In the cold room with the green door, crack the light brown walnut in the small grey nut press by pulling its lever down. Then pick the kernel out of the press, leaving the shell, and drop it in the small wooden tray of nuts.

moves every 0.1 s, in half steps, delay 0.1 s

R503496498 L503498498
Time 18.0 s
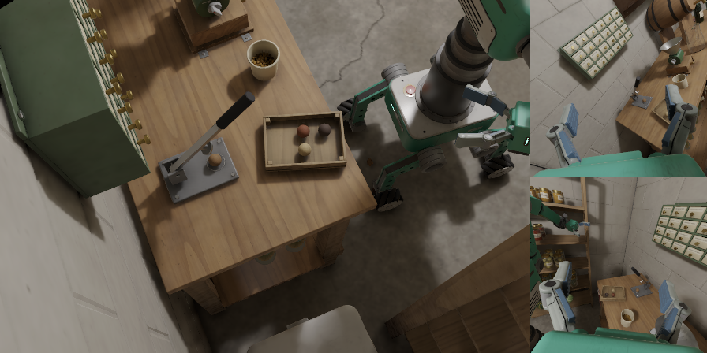C571 R511721500499510400401510502116e560752612 L571736356405510529530543585116e621703419

hold
L497500495
L487506492499500498500
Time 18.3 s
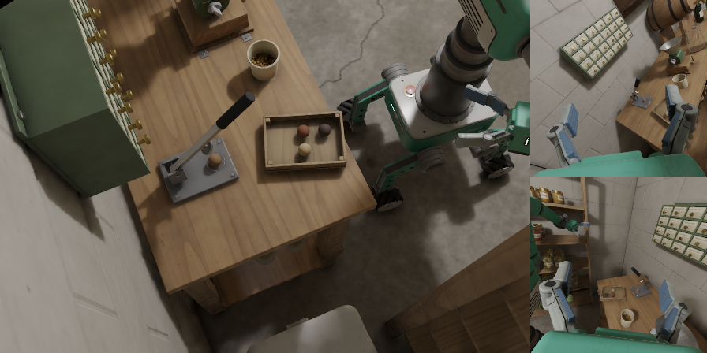C571 R511720500499510400401510502116e560752612 L570736355405510529530543585116e621703419

L478510488499500496500e494500492
L467514486498498494500e496500491
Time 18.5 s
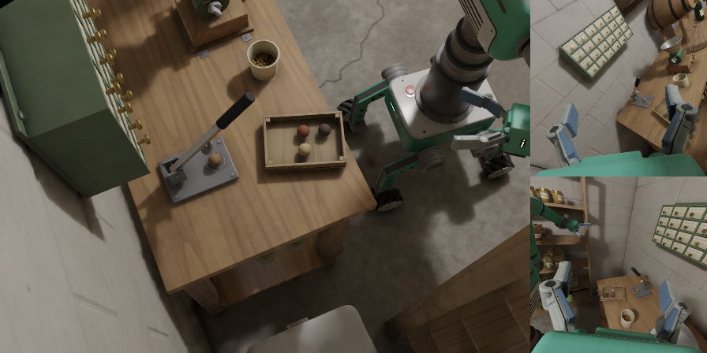C571 R511721500499510400401510502116e560752612 L567737354405512529531543585116e620703418

L458518484497498492500e492500488
L447522482496498491500e487502484
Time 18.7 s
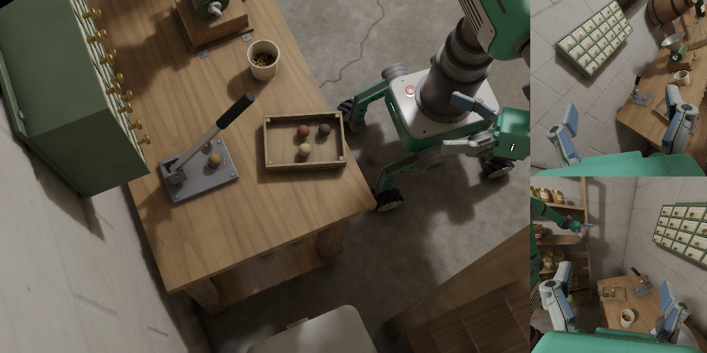C571 R511720500499510400401510502116e560752612 L563739353405515528532543584116e619703417

L436526480496498491500e485502481
L427530481494498492500e483502478
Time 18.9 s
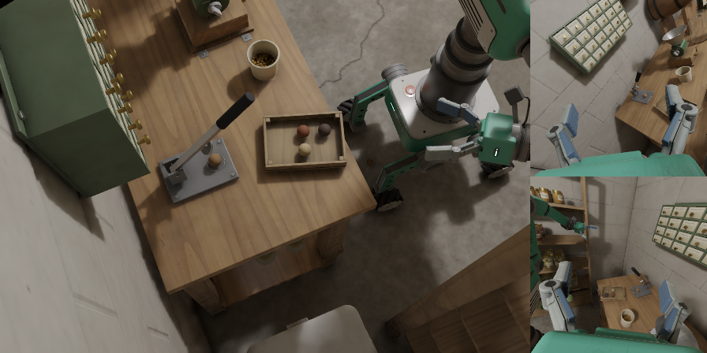C571 R511721500499510400401510502116e560752612 L555742351406518528533543584116e618703414

L418534485493496490500e482502476
L408536489494496492500e481504474
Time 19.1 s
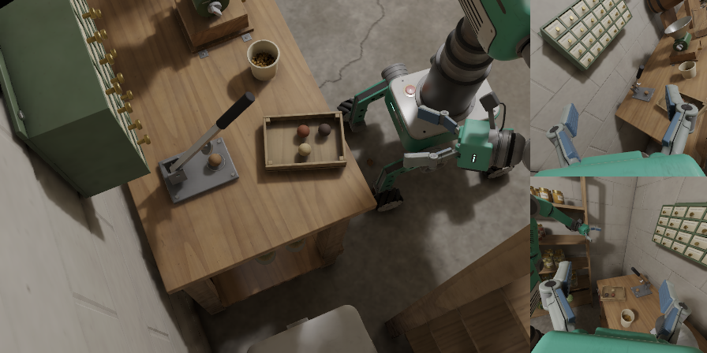C571 R511720500499510400401510502116e560752612 L546746350406523527534544583116e616703411

L400536495494496492500e478506471
L393538502494496492500e479508468
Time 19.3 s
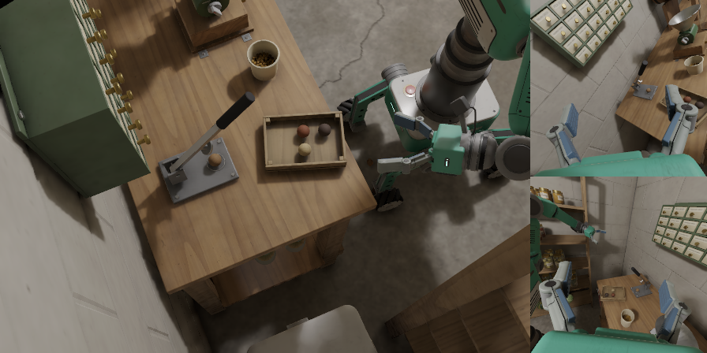C571 R511721500499510400401510502116e560752612 L535750349407526525535544583116e614704408

L389534509494496494500e479508468
L385532519496496498500e477510465
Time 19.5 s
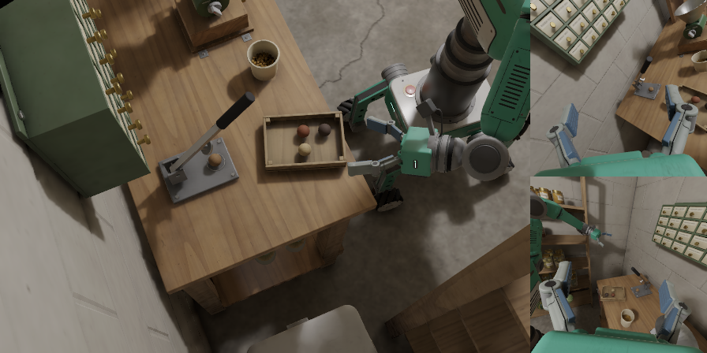C571 R511721500499510400401510502116e560752612 L523754350407529524535545582116e612704404

L381528531499494498500e476510463
L381522541500492500500e477510465
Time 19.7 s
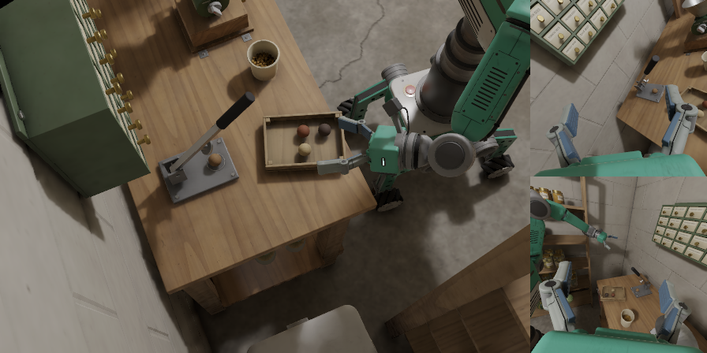C571 R511720500499510400401510502116e560752612 L510758354407530522534545582116e609705400

L383512552503492501500e476512463
R504498499 L389502560506490501500e477514462
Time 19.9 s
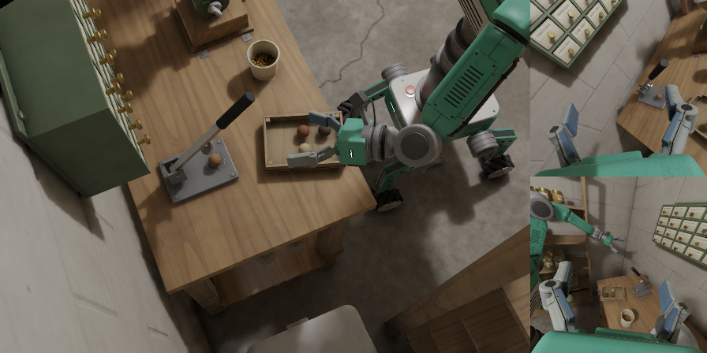C571 R511721500499510400401510502116e560752612 L497760359407530520532545584116e607707397

L396492567508488502500e479516461
L404480572512488504500e478518460
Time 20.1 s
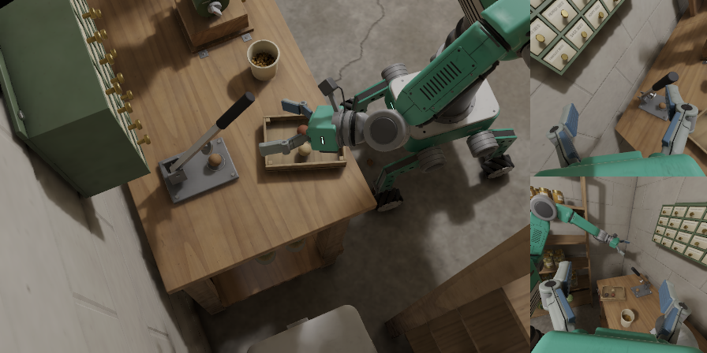C571 R511721500499510400401510502116e560752612 L485759367406529517528542586116e605708392

L415468574517486503500e478518460
L426458573520484501500e479518461
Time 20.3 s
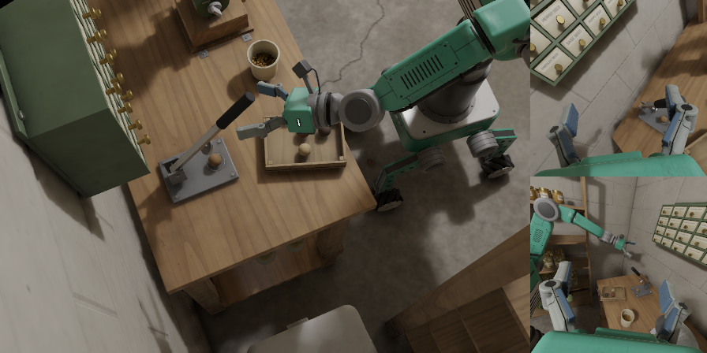C571 R511721500499510400401510502116e560752612 L475757375405527514524537590116e603710388

L437454568521482498500e477522465
L447460557519480492500
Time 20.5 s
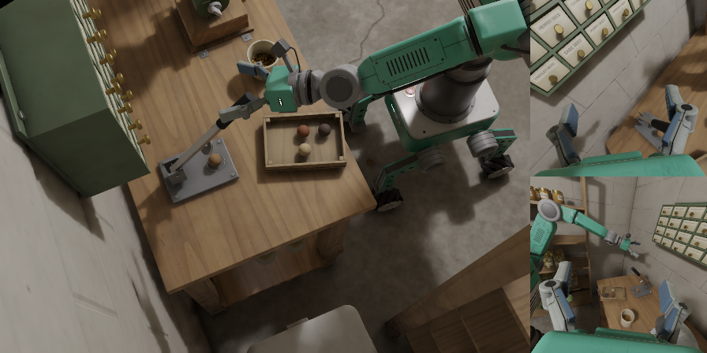C571 R511721500499510400401510502116e560752612 L468752382404527510518530594116e601712385

L455474544517476486500
L462486530518474483500
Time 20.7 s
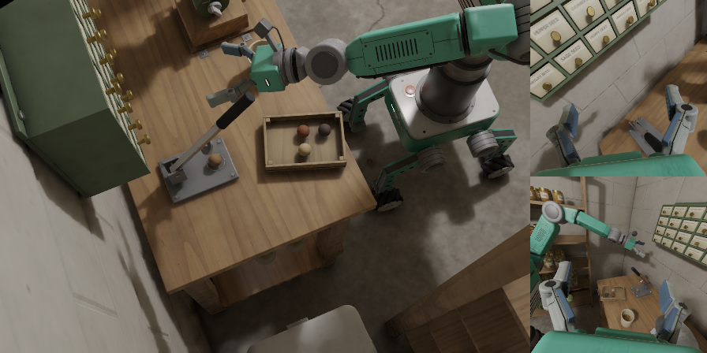C571 R511721500499510400401510502116e560752612 L462749387405532503511524597116e597714382

L471498522516474480500
L482504512514474478500e452534501
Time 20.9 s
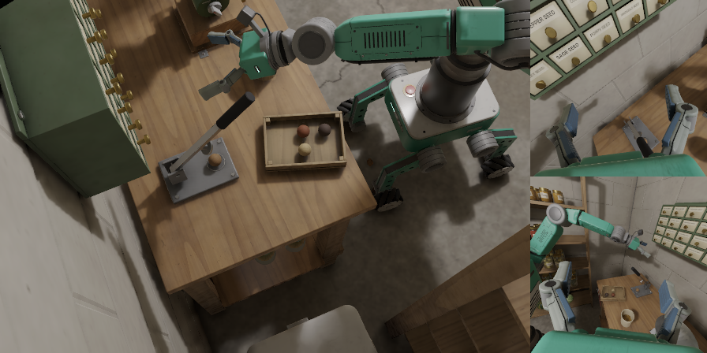C571 R511721500499510400401510502116e560752612 L459749390408539496503517598116e593718382

L490508507513472477500e453536502
L498512504514472474500e455536504
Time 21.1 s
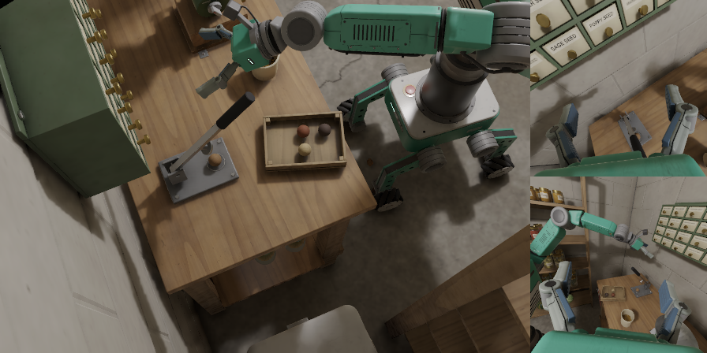C571 R511721500499510400401510502116e560752612 L457750391413547489494512599116e589721382

L506516501514474474500e456536506
L513518498514476474500e458536506
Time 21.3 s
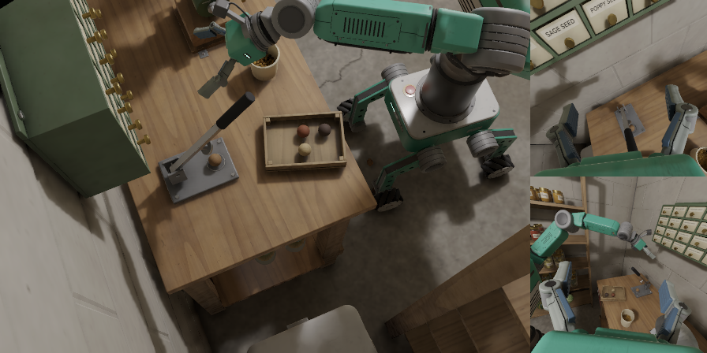C571 R511721500499510400401510502116e560752612 L457752392419556483485508599116e585724382

L520518494513478472500e461536507
L524518493513478472500e464536507
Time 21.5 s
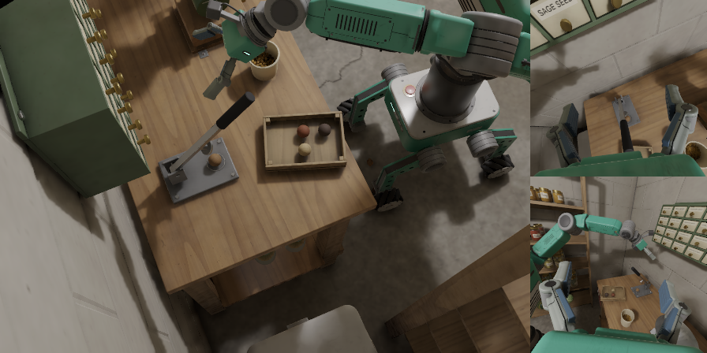C571 R511721500499510400401510502116e560752612 L459754391427565480478505597116e581727383

L528520496514480474500e465534509
L531522496514482474500e469534511
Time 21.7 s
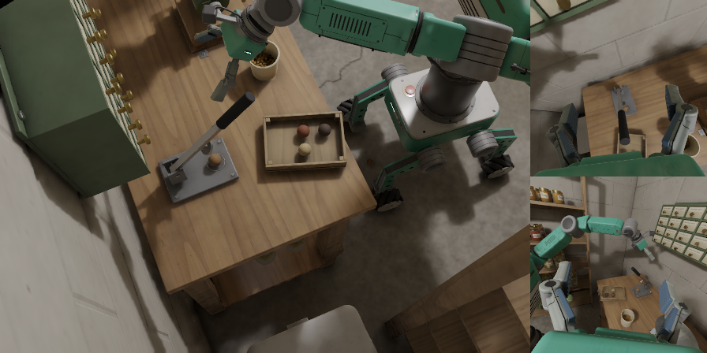C571 R511721500499510400401510502116e560752612 L461756391434571478472504596116e580729383

L533520495514484474500e471532510
L531518496513486477500e473530511
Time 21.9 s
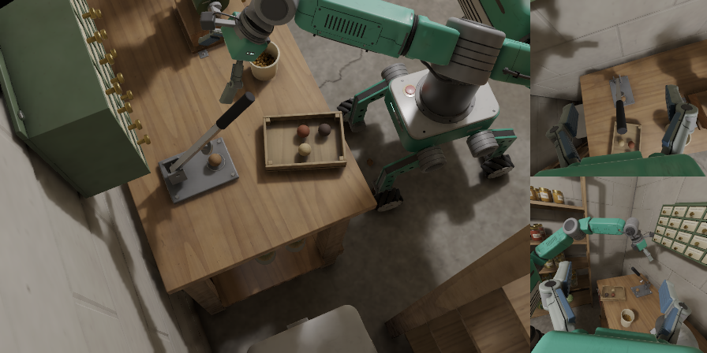C571 R511721500499510400401510502116e560752612 L464759391445580478465501594116e576733383

L531518496512488478500e476528511
L531516496512490478500e476526511
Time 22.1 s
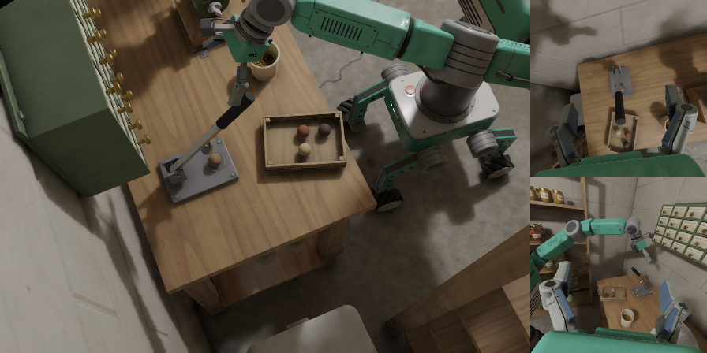C571 R511721500499510400401510502116e560752612 L467761390452586480461500592116e574735384

L528512498509490482500e479524512
L525510498507492486500
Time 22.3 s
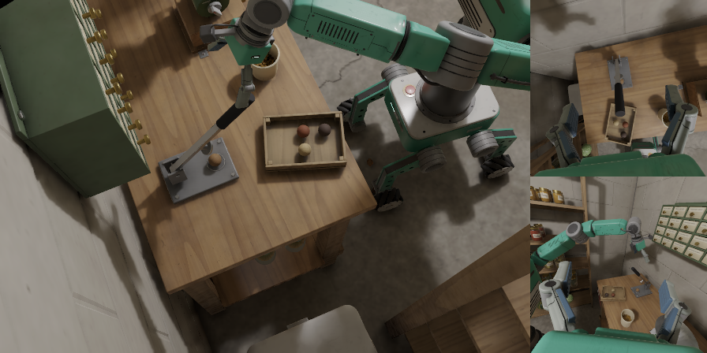C571 R511721500499510400401510502116e560752612 L470763390459589482458499591116e573737384

L521508498507494488500
L517504496506496491500
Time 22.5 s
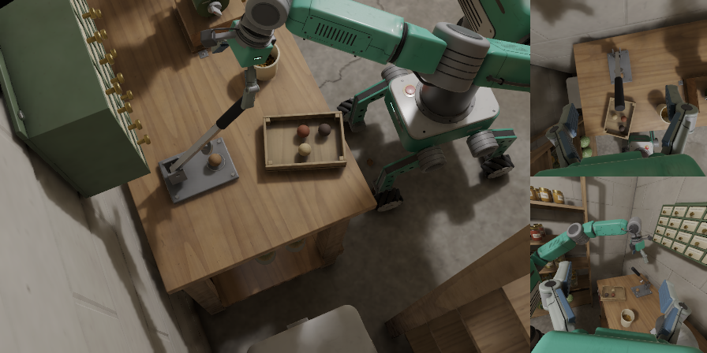C571 R511721500499510400401510502116e560752612 L472764390464592483456499590116e572738384

L512502497
L508500497501500497500
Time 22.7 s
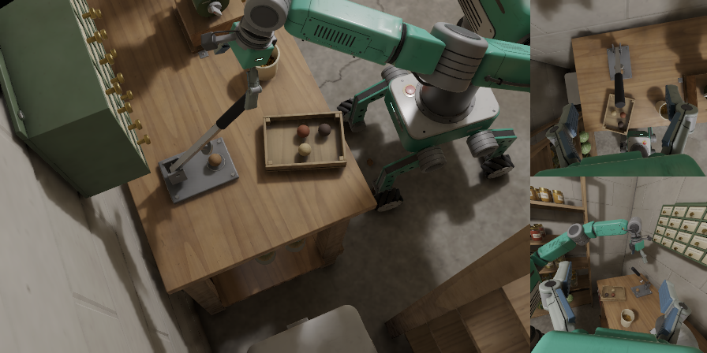C571 R511721500499510400401510502116e560752612 L473765390466593484455499589116e572738384

hold
hold
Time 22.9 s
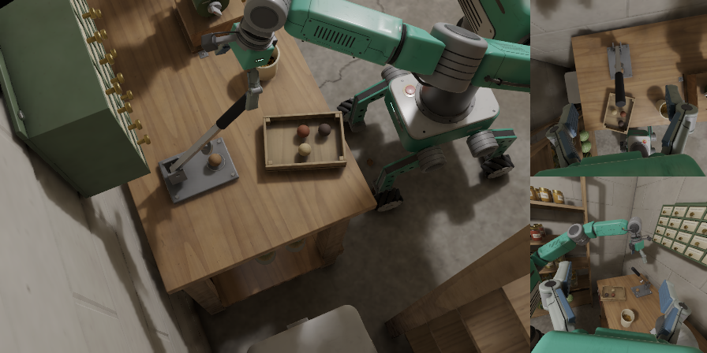C571 R511721500499510400401510502116e560752612 L473765390467593484455499589116e572739385

L504498499
hold
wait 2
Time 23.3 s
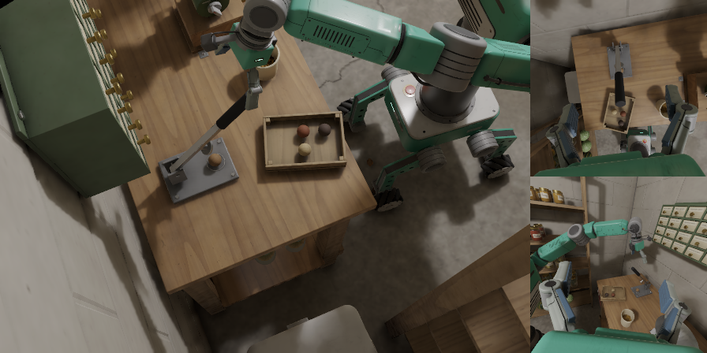C571 R511721500499510400401510502116e560752612 L473765390467593484455500589116e572739385

L508496497
L511494498
L508496497
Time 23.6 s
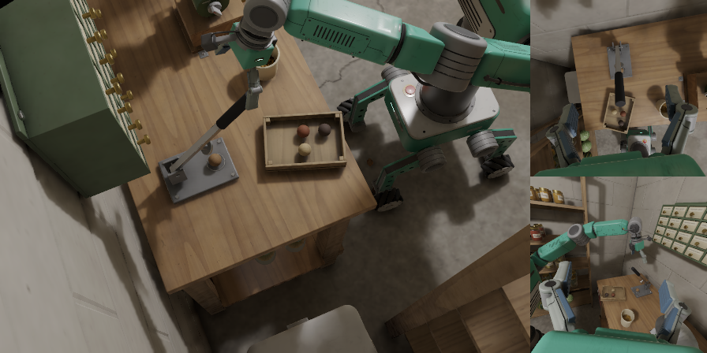C571 R511721500499510400401510502116e560752612 L473765390467593484455500589116e572738384

hold
hold
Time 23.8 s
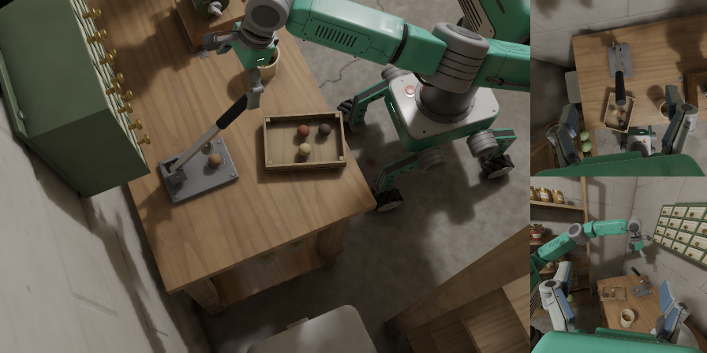C571 R511721500499510400401510502116e560752612 L473764390467593484455499589116e572738384

L503524498499502503460
L505552497499504506460
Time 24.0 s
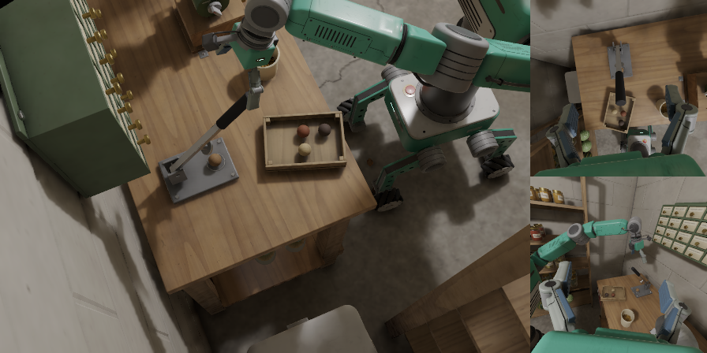C571 R511721500499510400401510502116e560752612 L473765390466593484455499589116e573738382

L506570494497506507460
L503572493497506507500
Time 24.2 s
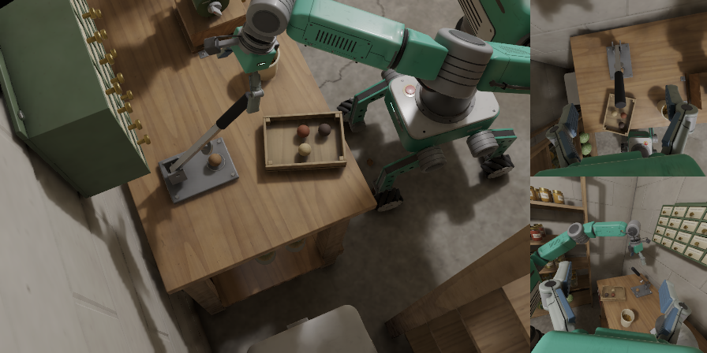C571 R511721500499510400401510502116e560752612 L473772390464592483457499590116e575738376

L502570496497506507500
L503564498497506507460
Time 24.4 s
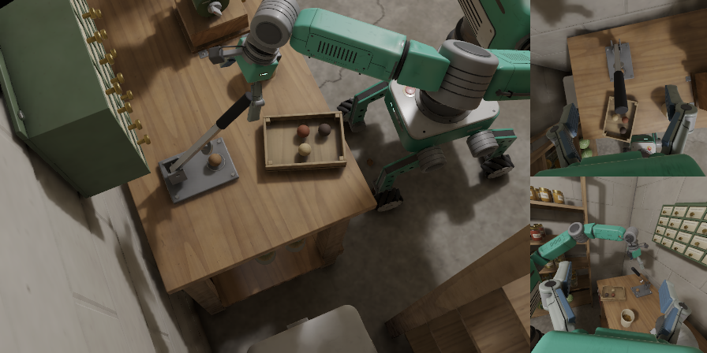C571 R511721500499510400401510502116e560752612 L473780389462591483459500591099e576739372

L505552497498504504460
L503536498499504503460
